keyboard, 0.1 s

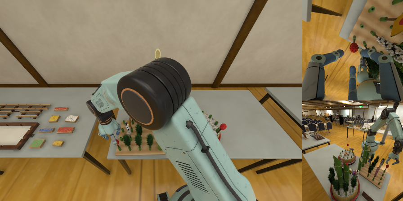R -211 607 278, 1 99 -12, 100 -1 0, 51, tips 0 -34 147, 29 17 147, -29 17 147. Base. Camera 817, 0 73 68, 100 0 0

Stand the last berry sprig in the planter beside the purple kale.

> d1 f2 s1
